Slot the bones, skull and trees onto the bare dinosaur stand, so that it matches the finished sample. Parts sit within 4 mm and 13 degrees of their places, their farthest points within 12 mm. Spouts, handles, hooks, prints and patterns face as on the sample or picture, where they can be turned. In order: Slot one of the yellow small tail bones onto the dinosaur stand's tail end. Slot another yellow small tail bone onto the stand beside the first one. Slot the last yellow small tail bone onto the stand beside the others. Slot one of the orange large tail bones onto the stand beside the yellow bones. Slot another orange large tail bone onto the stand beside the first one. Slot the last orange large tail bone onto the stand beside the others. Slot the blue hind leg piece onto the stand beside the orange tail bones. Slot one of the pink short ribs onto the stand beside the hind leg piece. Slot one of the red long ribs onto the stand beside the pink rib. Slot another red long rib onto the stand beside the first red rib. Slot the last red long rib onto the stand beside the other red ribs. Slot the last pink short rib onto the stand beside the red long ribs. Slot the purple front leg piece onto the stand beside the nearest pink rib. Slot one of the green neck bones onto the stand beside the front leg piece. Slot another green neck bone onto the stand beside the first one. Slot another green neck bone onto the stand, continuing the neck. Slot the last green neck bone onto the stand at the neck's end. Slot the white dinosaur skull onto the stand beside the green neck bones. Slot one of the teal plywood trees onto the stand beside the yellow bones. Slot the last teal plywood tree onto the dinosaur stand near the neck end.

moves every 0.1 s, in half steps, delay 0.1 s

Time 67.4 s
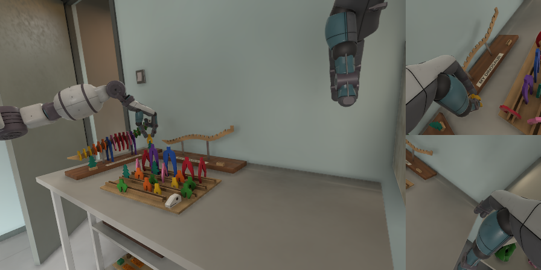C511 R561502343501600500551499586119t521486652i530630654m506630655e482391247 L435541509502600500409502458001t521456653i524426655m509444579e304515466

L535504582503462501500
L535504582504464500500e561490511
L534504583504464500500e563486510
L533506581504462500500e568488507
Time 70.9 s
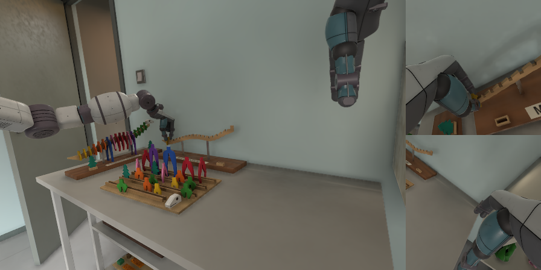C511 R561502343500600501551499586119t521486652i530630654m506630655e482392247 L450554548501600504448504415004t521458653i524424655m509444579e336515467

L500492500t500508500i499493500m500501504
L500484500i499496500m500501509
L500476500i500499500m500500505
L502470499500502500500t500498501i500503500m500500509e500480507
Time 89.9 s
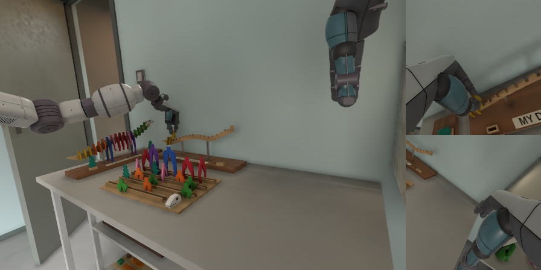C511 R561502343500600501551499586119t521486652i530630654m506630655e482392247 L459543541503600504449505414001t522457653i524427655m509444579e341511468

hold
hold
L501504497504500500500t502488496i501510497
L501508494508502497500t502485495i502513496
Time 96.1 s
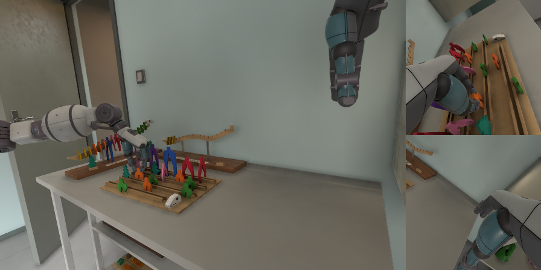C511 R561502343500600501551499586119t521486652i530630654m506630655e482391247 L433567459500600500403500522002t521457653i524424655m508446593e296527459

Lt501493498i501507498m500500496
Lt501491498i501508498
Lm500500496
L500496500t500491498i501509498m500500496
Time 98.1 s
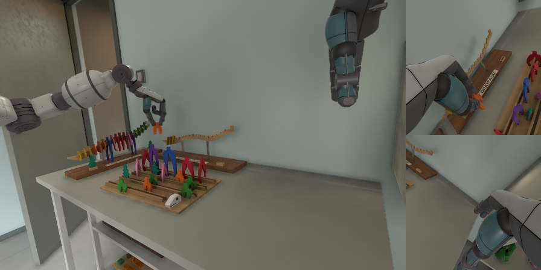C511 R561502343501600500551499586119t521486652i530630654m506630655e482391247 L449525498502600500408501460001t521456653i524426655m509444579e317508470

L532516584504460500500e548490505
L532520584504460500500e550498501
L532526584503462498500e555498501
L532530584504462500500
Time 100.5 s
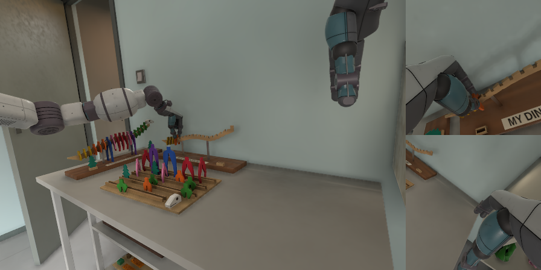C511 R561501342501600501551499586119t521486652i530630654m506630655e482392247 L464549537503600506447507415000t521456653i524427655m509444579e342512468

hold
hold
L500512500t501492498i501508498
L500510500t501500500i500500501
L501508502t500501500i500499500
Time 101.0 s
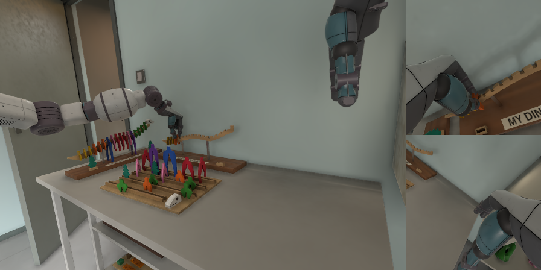C511 R561501342500600501551499586119t521486652i530630654m506630655e482392247 L464549536503600506447507415000t521456653i524426655m509444579e342513468

Lt500501500
L501506502t500501500i500500499
L500500500t500501500i500499500
L500484500t500505500i499495500m500500501
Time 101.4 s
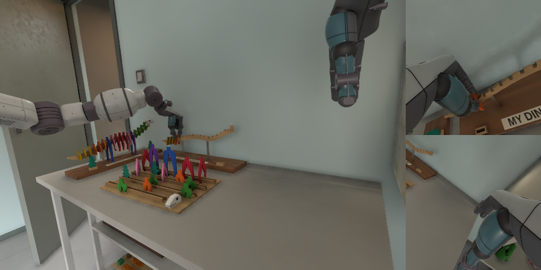C511 R561502342500600501551499586119t521486652i530630654m506630655e482392247 L464549537503600506447507415003t520458653i524424655m509444579e342513468

L501464497500502500500t501510500i499491500m500499504
L504450476500510500500t501508500i499493499m500500506
L506452454498522501500i500497500m500501510
L509464435498532501500t500501500e475488506
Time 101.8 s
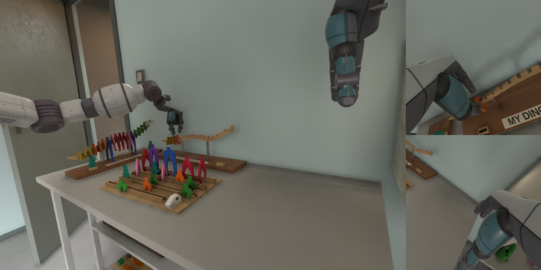C511 R561502343500600501551499586119t521486652i530630654m506630655e482392247 L465542533503600506443507418015t521466653i523417655m509444584e341510468

L509478425498536501500m500499504e473494505
L511488420496538500500i500501500m500500503e475502502
L511490417496540500500
L512490419497540502500m500501503
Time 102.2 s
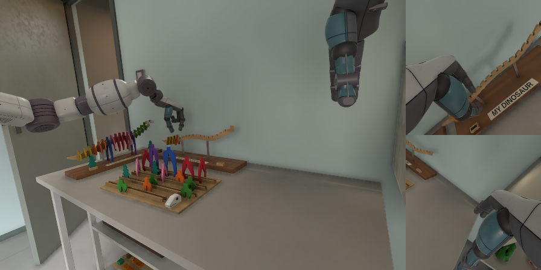C511 R561501343500600501551499586119t521486652i530630654m506630655e482392247 L467537517504600504423506436015t521467653i523417655m509445590e336509469

L511494417497538502500
L511496417497538502500
L511498417497540502500
L512500419497540502500e500502500
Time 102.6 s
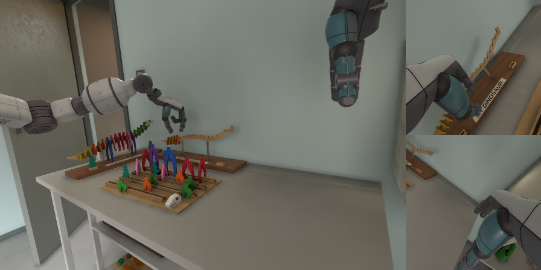C511 R561502343500600501551499586119t521486652i530630654m506630655e482392247 L469535499503600503408504460015t521467653i523417655m509446592e334511469

L512502419496540500500e502502499
L512504419497540502500
L511506417497540502500
L513512416497538502500
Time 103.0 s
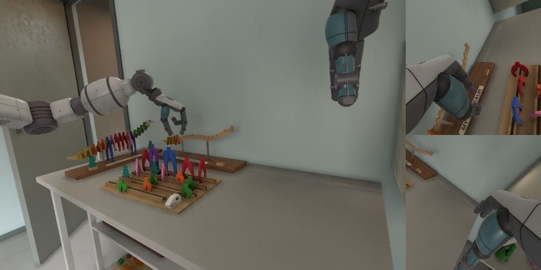C511 R561501343500600501551499586119t521486652i530630654m506630655e482392247 L471536482502600501401503489015t521467653i523417655m509446592e334512469

L513514416498538501500
L512520419498540501500
L512524419498540501500
L511534417499538503500e523516492
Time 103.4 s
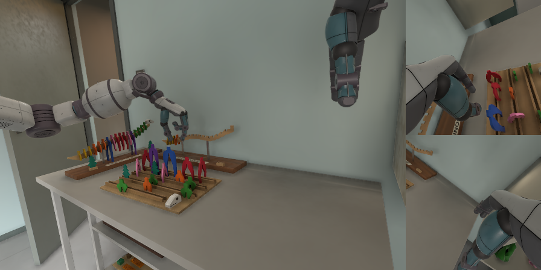C511 R561502343500600501551499586119t521486652i530630654m506630655e482392247 L473539464502600501402502518015t521467653i523417655m509446592e338515467

L511546420499538503500e525520491
L510562430498534504500e522530486
L509572442497526502500e519538481
L505566466498516501500e509534485
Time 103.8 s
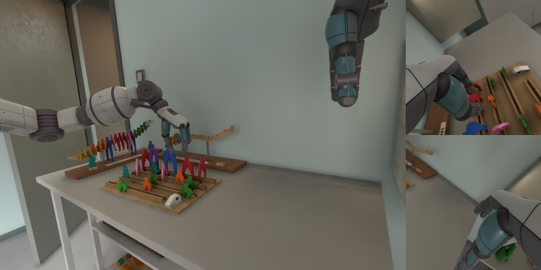C511 R561501343500600501551499586119t521486652i530630654m506630655e482392247 L475550448500600500409500542015t521467653i523417655m509446592e343520465

L501554483500508500500e501526490
L501528494
hold
hold
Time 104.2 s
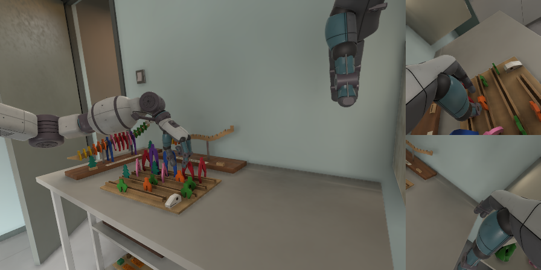C511 R561502343500600500551499586119t521486652i530630654m506630655e482392247 L476559444500600500412500547015t521467653i523417655m509446592e344525463

hold
L501510497498502501500
L502518496t500499500i500502500
L502526496500502500500t500496500i500505500
L500528500i500505500
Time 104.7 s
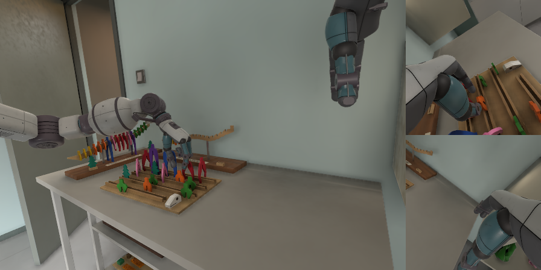C511 R561502343500600501551499586119t521486652i530630654m506630655e482392247 L476561444500600499412500548014t521466653i523418655m509446592e344526462

L500526500t500496500i500506500
L500518500t500496500i501506500
Li501506500
Lt500496500i501506500
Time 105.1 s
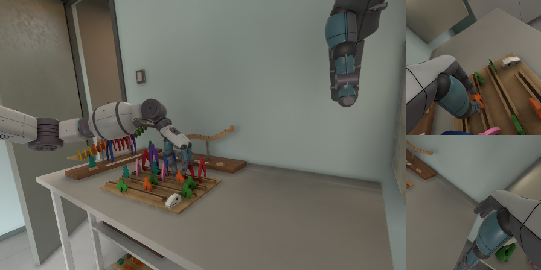C511 R561502343500600501551499586119t521486652i530630654m506630655e482392247 L476566444500600500413500549006t521462653i524424655m509446593e344529461

Lt500496500i501506500
Lt500498499i500503499
Lt501495498i501506497m500500498
Lt501491497i501509496m500501496
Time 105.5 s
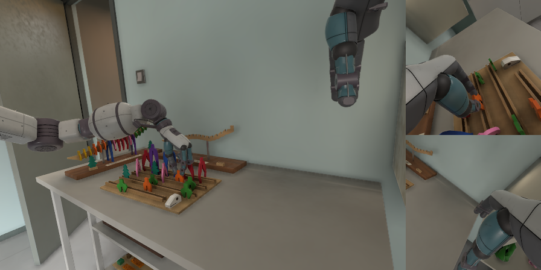C511 R561502343500600501551499586119t521486652i530630654m506630655e482392247 L476566444500600500413500549003t521460654i524428656m509446593e344529461

Li501508497
Lm500500496
Lm500500496
L500498500m500500496
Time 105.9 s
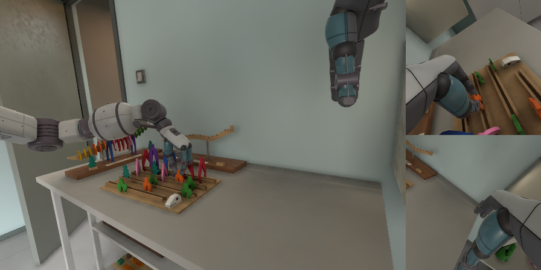C511 R561502343500600501551499586119t521486652i530630654m506630655e482392247 L476566444500600500413500549001t521460653i524429655m509446588e344529461

L500482500
L499460503m500500496
L499434510499496498500
L497418518500490500500e499458517
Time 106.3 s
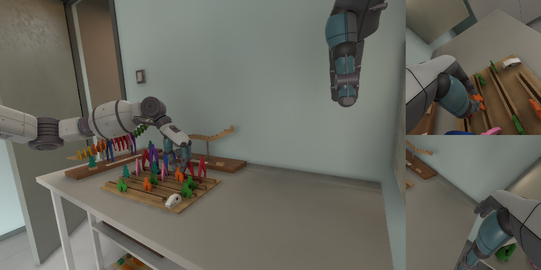C511 R561502343500600501551499586119t521486652i530630654m506630655e482392247 L476562444500600500413500548002t521460653i524429655m509446584e344527462

L496410535500482500500m500499497e497450521
L497412552498474501500e491452520
L494426565497468499500e485460517
L492438574499464498500m500499498
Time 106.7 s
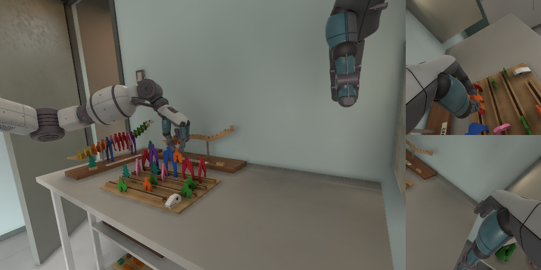C511 R561502343500600501551499586119t521486652i530630654m506630655e482392247 L475544451500600499407500537002t521460653i524429655m509445580e343518466

L492452576502464499500
L495460574502464499500
L495470574502464499500
L493476575502462499500
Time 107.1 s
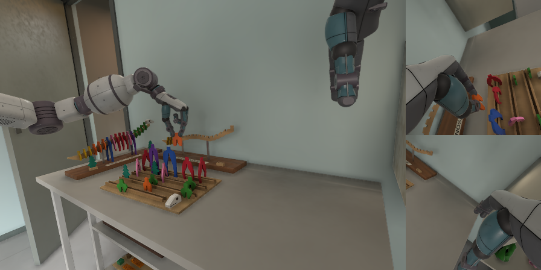C511 R561502343500600501551499586119t521486652i530630654m506630655e482392247 L474533467501600499401501511003t521460653i524429655m509444578e340511468

L491480575502462499500
L492484574502464499500
L492488574502464499500
L494492573502462499500e494482506
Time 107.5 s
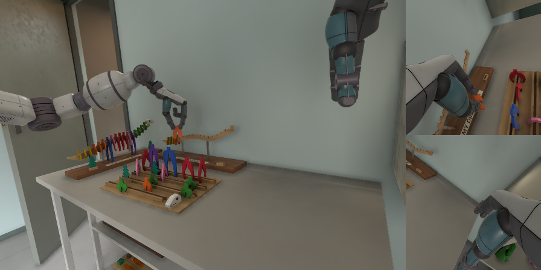C511 R561502343500600501551499586119t521486652i530630654m506630655e482392247 L473528483502600499401502483003t521460653i524429655m509444578e338508469

L493494575502462499500
L492496574504464500500
L492500574504464500500
L494504573503464501500
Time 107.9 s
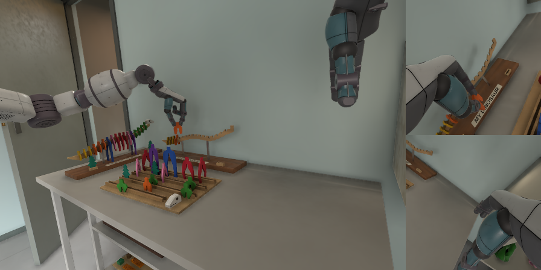C511 R561502343500600501551499586119t521486652i530630654m506630655e482392247 L471527499502600500410502457003t521460653i524429655m509444578e338505470

L493506575502462499500
L495510574502462499500
L494516573503464501500
L493520571504464500500e521492499
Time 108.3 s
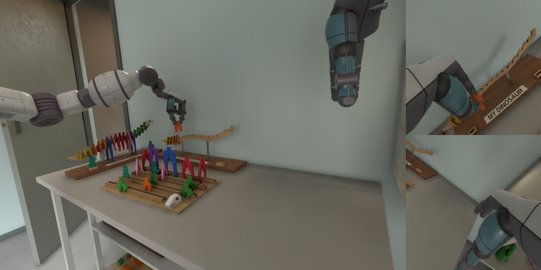C511 R561502343501600501551499586119t521486652i530630654m506630655e482392247 L470528515503600501425503434003t521460653i524429655m509444578e341504470

L493526568504464500500
L495532563503468501500
L498538542503478501500
L499534524503488501500
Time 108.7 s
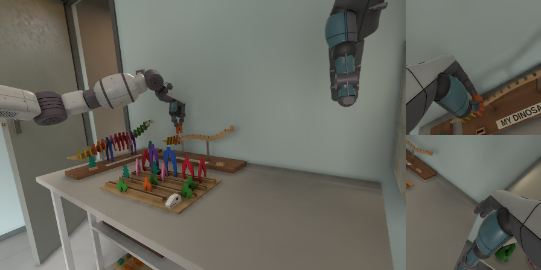C511 R561502343501600500551499586119t521486652i530630654m506630655e482391247 L469533530503600502444503417003t521460653i524429655m509444578e346503470

L499522510
L499508503
hold
hold
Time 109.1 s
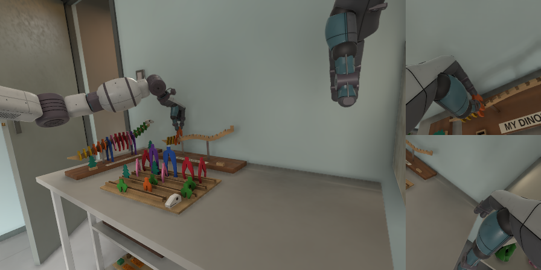C511 R561502343500600500551499586119t521486652i530630654m506630655e482391247 L469538534502600503449504414003t521460653i524429655m509444578e347505469

L505504497499498503500t502489497i502509497
L508508497498498504500t502485496i502513496m500500501
L506518498i502514495
L501528502t502485496
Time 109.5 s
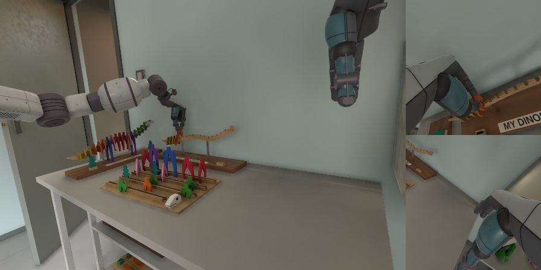C511 R561501343501600501551499586119t521486652i530630654m506630655e482391247 L470538533501600502449503414002t522459653i525429655m509444578e349505469

L500532500i503515495
L500530500
L500530500
L500528500e497506499
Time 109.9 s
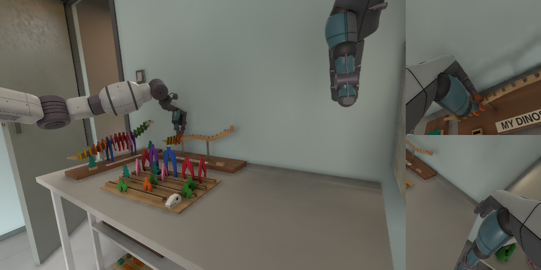C511 R561501343500600501551499586119t521486652i530630654m506630655e482391247 L470544533501600502450502414001t522458653i525429655m509444579e349508468

L500524500
L500528500
L501520502
hold
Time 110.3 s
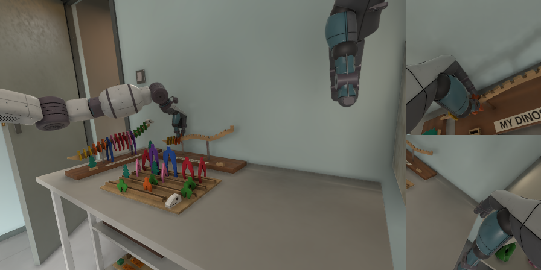C511 R561501342500600501551499586119t521486652i530630654m506630655e482391247 L470547533501600503450503414001t521458653i525429655m509444579e349508468

L500514500
hold
Lt503489497i501511496m500500499
L500512500t501496499i500504499m500500499
L500510500t500501500i500499500m500500501
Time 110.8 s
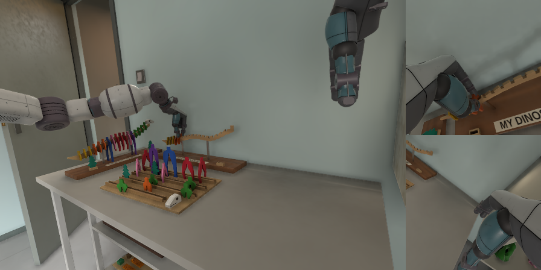C511 R561501342501600501551499586119t521486652i530630654m506630655e482391247 L470547533501600503450503414001t521458653i525429655m509444579e348509468

L500508500498500501500m500500501
Lt500501500i500499500
L500506500t500501500i500499500
L500502500t500503500i500497500
L500486500t501507500i499490500m500500502
